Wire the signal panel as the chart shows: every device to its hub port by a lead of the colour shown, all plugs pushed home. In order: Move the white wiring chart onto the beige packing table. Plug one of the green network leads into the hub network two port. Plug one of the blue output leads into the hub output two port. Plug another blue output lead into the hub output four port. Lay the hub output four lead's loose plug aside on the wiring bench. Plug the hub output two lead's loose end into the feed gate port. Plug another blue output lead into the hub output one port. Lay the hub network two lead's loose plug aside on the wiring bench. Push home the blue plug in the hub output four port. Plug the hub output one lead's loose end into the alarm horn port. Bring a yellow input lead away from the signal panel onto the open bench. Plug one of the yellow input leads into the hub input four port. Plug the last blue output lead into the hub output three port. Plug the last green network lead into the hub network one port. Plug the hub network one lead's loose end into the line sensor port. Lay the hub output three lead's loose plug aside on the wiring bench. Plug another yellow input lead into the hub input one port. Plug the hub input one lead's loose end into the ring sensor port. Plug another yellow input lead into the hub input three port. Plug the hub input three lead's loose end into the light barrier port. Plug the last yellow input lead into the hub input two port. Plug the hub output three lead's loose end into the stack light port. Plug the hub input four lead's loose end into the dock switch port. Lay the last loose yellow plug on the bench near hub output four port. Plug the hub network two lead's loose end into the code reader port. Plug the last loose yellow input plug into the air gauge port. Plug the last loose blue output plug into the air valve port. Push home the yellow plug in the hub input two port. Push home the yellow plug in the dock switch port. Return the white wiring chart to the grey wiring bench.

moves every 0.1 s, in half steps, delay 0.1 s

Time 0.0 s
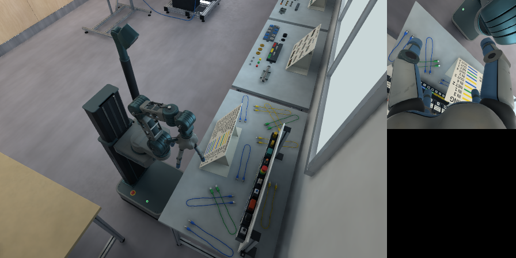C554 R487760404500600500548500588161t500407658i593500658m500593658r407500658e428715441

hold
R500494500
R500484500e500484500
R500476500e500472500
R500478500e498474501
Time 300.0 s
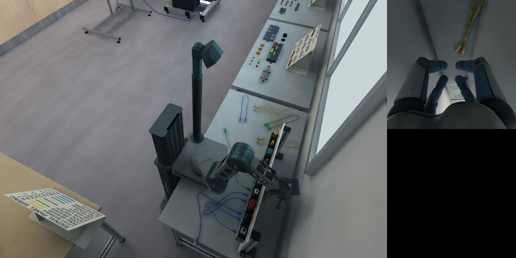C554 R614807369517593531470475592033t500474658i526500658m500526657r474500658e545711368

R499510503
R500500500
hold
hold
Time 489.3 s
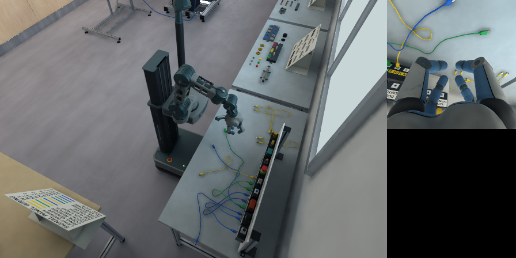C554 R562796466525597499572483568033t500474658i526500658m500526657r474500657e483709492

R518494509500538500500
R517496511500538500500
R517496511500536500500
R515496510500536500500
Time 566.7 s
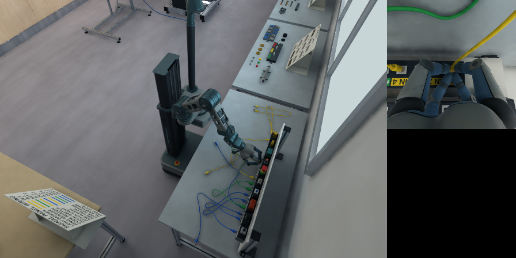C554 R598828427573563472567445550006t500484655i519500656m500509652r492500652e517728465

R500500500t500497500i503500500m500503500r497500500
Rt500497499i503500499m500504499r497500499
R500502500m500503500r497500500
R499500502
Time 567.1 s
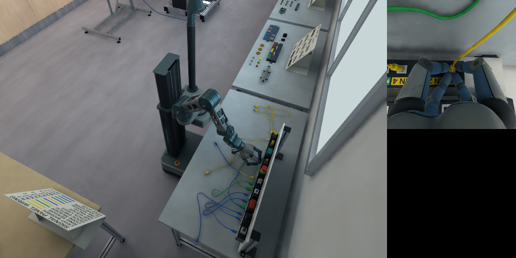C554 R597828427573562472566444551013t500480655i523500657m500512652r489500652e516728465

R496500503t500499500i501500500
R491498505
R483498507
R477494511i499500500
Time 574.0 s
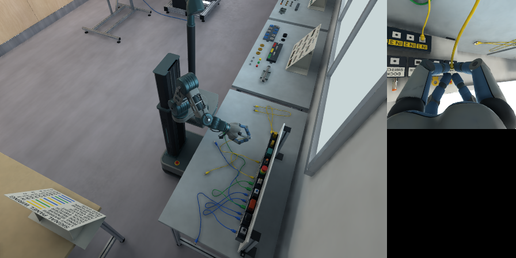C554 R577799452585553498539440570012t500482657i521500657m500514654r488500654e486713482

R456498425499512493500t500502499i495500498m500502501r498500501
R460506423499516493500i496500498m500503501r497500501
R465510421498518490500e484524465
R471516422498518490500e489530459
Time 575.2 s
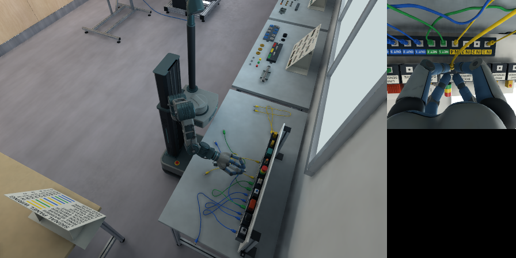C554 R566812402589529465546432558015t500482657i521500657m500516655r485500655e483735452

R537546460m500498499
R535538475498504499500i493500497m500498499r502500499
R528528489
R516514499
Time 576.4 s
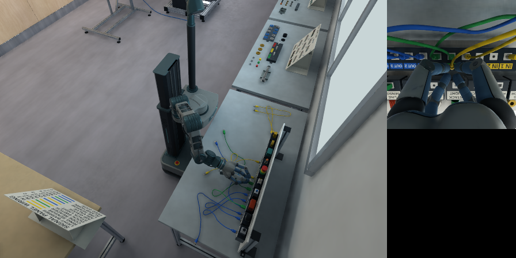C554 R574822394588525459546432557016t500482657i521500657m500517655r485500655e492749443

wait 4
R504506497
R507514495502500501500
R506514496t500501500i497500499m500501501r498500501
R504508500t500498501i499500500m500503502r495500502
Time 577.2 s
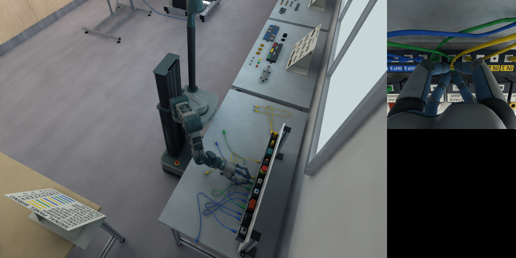C554 R575824393588526460546432556016t500482657i521500657m500517655r485500655e493750442

R503502499t500496501i501500500m500505502r493500502
hold
R503504499t500497500
R501504498
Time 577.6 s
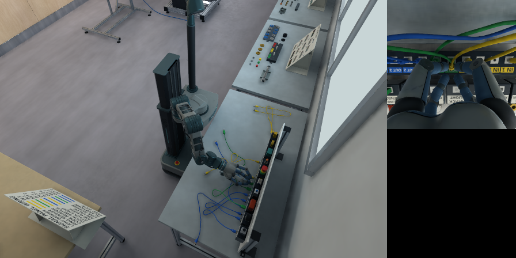C554 R575825393588526460546432556024t500478658i522500657m500521657r479500657e494750441

Ri500500501
hold
hold
Rt500501500i499500500
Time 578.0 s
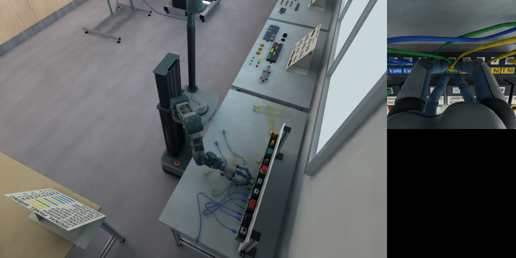C554 R576825393588526460546432556026t500477658i523500658m500522658r478500657e494751441

hold
hold
hold
R503500499i499500499
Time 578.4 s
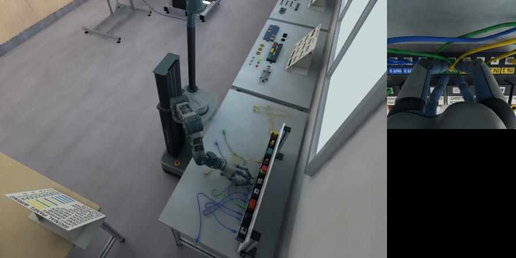C554 R576825393588526459546432556025t500478658i522500658m500522658r478500657e494751441

R505498498
R506496496
R506496496
hold
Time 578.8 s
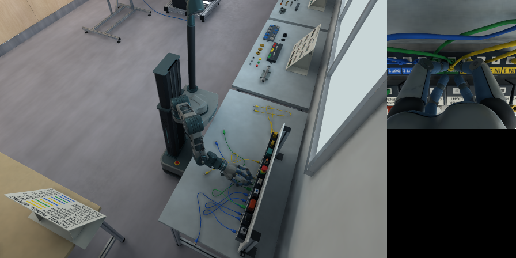C554 R576825392588526459546432556025t500478658i522500657m500522658r478500657e494750441

hold
Rt500501499
hold
hold
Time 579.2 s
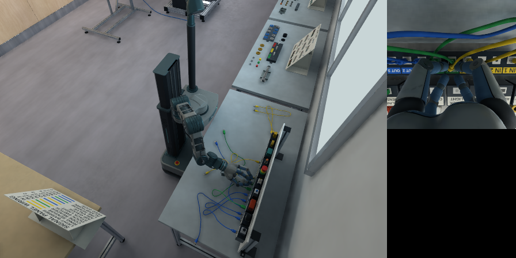C554 R577825392588526459546432556025t500478657i522500657m500522658r478500657e495750441

Rt500501500
hold
hold
hold
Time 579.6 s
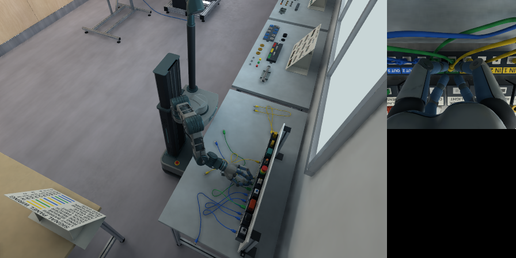C554 R577824392588526459546432556025t500478657i522500657m500522658r478500657e495750441

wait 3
Rt500498500i502500500m500503500r497500500
hold
Rt500497500i502500500
hold
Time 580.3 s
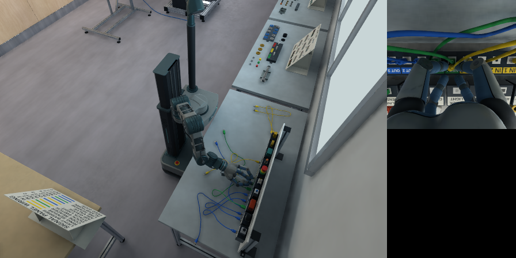C554 R577824392588526459546432556029t500476657i524500657m500524658r476500657e495750441

R502500501t500499500
R505498498
R506498496t500501500i499500500m500498500r501500500
Rt500503499i495500498m500495498r505500498
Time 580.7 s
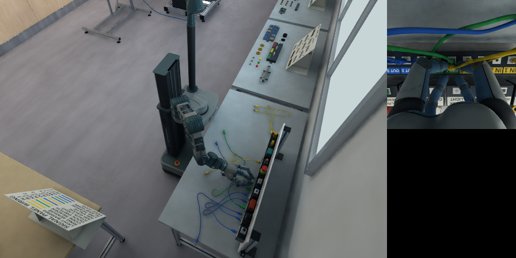C554 R577824392588526459546432556031t500475657i524500657m500525658r475500657e495750441

Rt500501500i499500500m500499500r501500500
Rt500503499i495500498m500496498r504500498
Rr503500499
hold
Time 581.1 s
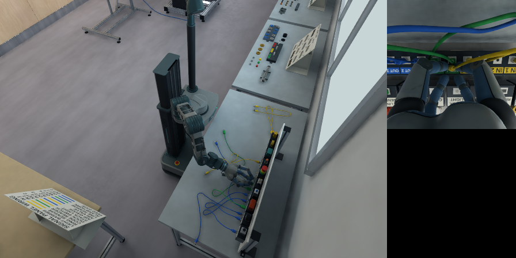C554 R578824392588526460546432556025t500477657i522500657m500521656r478500656e495750441

hold
Rm500499500
hold
hold
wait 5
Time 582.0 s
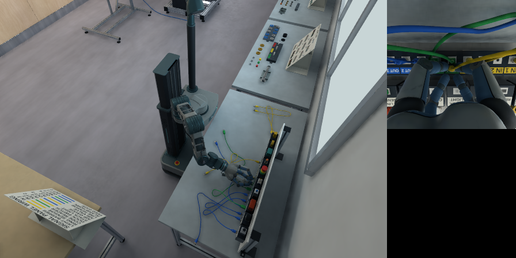C554 R578824392588526460546432556023t500478657i521500656m500519656r481500656e495750441

hold
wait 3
Rt500504499i494500498m500497499r504500499
Rt500505498i493500497m500495498r505500498
Rr505500498
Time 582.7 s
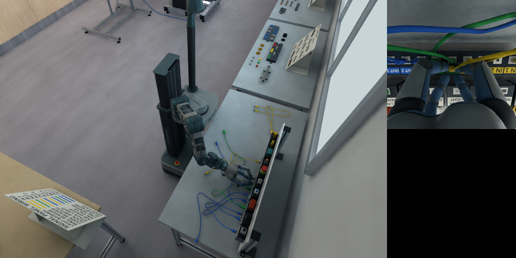C554 R578824392588526459546432556021t500478657i520500656m500518655r482500655e495750441

Rt500505498i493500498m500496499
R499498502
R494492504
R488480510499500502500
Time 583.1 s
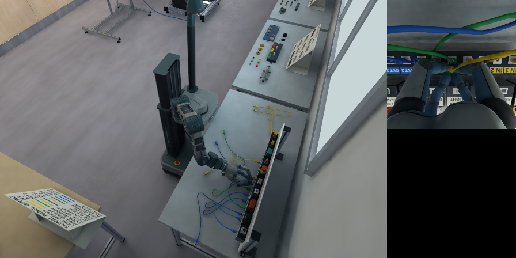C554 R577824392588526459546432556016t500479657i519500656m500513654r486500654e495750441

R481466520501500503500
R480454537502498505500
R487444558503496508500
R504440580504494511500
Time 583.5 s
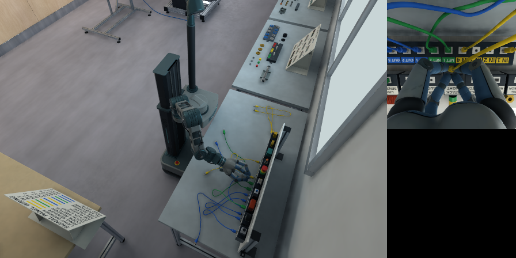C554 R574816398587529460548433556015t500479657i519500656m500513654r486500654e492742446

R520448592505492513500
R532456598505492513500
R541462598505492513500
R548468597506492514500e518440582
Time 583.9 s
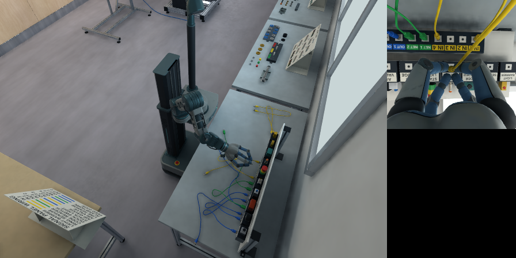C554 R578806418586538465551435557015t500479657i519500656m500513654r486500654e493724461

R554476595506494514500e517454579
R559486589505494513500
R563498577505494513500
R561510557504494511500
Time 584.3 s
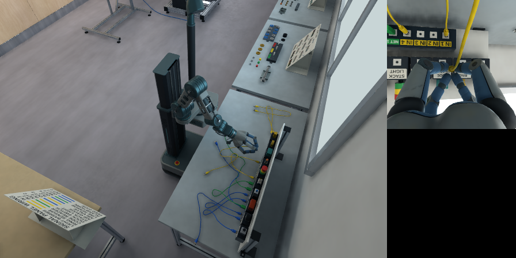C554 R590802437583547471554438557015t500479657i519500656m500513654r486500654e498714476

R550520531503496508500
R532522511
R515514501
R504504500
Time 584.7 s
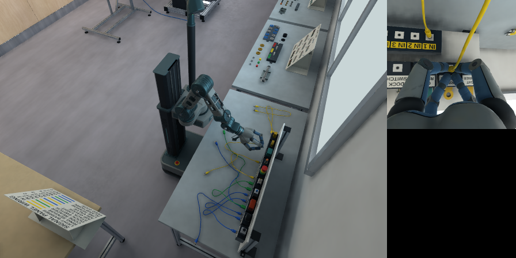C554 R599806443582552474556440557015t500479657i519500656m500513654r486500654e506714478

hold
hold
hold
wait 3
R504502497500494500500t500512494i483500491m500489494r511500494
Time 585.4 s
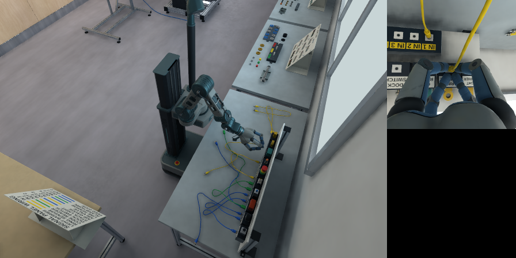C554 R599806443582552474556440557015t500479657i519500656m500513654r486500654e507714478

R507504495500488500500t500522488i469500479m500475483r525500483
R508502493t500528482i460500469m500468474r532500475
R507500495500496500500
Rt500527482i463500471
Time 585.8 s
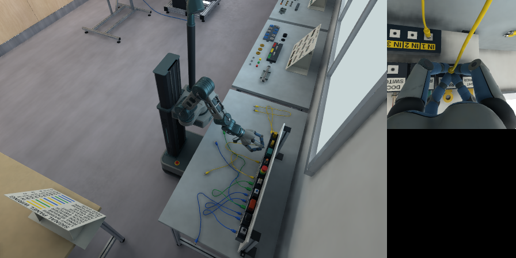C554 R600806442583552478553440560008t500481656i516500655m500508651r491500651e508715475

Rt500527483
hold
hold
R503500499
R505502498
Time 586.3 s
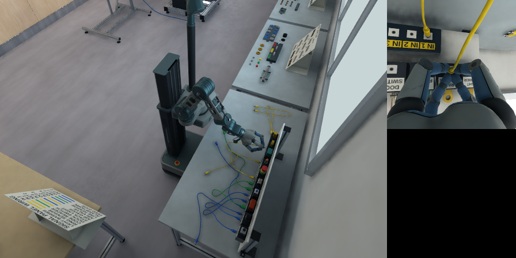C554 R601806442583552479553440560008t500481655i516500655m500508651r491500651e508716475

R506502496
R508500497
R511498496
R513498495
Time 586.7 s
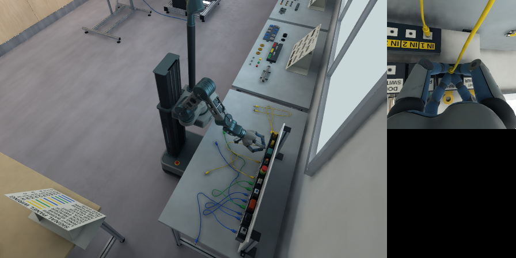C554 R602807441583552479553440560008t500481655i516500655m500508651r491500651e509716474

R516496494
R520496492
R522496491
R525494490
